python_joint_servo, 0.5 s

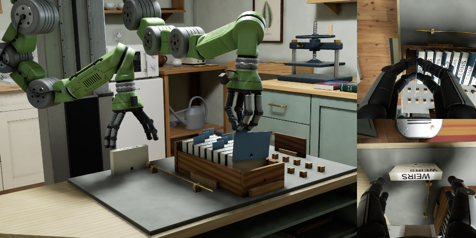R joints -34 -40 75 83 117 145 64, 368 -39 115, 14 0 -99, -1 100 0, 126, tips 18 -74 147, 18 74 146, -18 74 146, -18 -74 146. L joints -4 57 20 27 140 129 140, 699 113 190, 0 -11 -99, -100 -1 0, 0, tips 18 7 146, 18 -6 146, -18 -7 146, -18 6 146. Torso joints 712. Base. Camera 1609 -723 446, -81 56 -19, 57 82 -3
right.servo_j([-0.599, -0.705, 1.310, 1.452, 2.043, 2.529, 1.117])
right.gripper.move(0.126)
right.move_thumb(0.018, -0.074, 0.147)
right.move_index(0.018, 0.074, 0.146)
right.move_middle(-0.018, 0.074, 0.146)
right.move_ring(-0.018, -0.074, 0.146)
left.servo_j([-0.072, 0.989, 0.342, 0.477, 2.451, 2.252, 2.440])
left.gripper.move(0.000)
left.move_thumb(0.018, 0.007, 0.146)
left.move_index(0.018, -0.006, 0.146)
left.move_middle(-0.018, -0.007, 0.146)
left.move_ring(-0.018, 0.006, 0.146)
torso.move(0.712)
base.move(0.000, 0.000, 0.000)

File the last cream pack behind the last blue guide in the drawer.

right.servo_j([-0.598, -0.706, 1.310, 1.451, 2.044, 2.528, 1.117])
right.move_thumb(0.018, -0.074, 0.146)
left.servo_j([-0.090, 0.969, 0.321, 0.500, 2.441, 2.211, 2.472])
left.move_thumb(0.018, -0.001, 0.142)
left.move_index(0.018, 0.006, 0.140)
left.move_middle(-0.018, 0.005, 0.141)
left.move_ring(-0.018, -0.006, 0.140)
